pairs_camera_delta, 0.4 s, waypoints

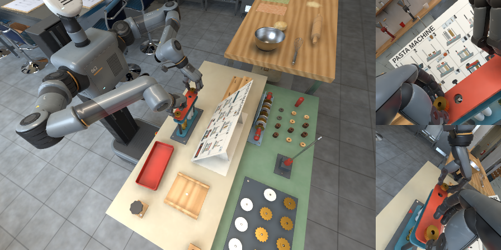R -52 -67 777, 4 53 84, 52 -73 44, 39, tips 17 19 123, 26 75 125, 6 75 124, -13 40 66. L 26 -185 872, 5 53 84, -90 -34 27, 21, tips 16 -26 124, 25 -65 124, 6 -62 124, -13 -42 57. Base. Camera 857, -5 -53 -85

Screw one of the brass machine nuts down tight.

R: position x=+3 y=+11 z=+19 rotation rx=-0.2 ry=-3.0 rz=-4.9 grip=+1 thumb thumb_x=+0 thumb_y=+0 thumb_z=+0 index index_x=+0 index_y=+0 index_z=+0 middle middle_x=+0 middle_y=+0 middle_z=+0 ring ring_x=+0 ring_y=+0 ring_z=+0 | L: position x=+0 y=+0 z=+0 rotation rx=+0.1 ry=-0.1 rz=-0.8 grip=-15 thumb thumb_x=+1 thumb_y=-9 thumb_z=-2 index index_x=+0 index_y=+4 index_z=-1 middle middle_x=+0 middle_y=+4 middle_z=-1 ring ring_x=+0 ring_y=+1 ring_z=+1 | base forward=+0 left=+0 turn_left=+0.0
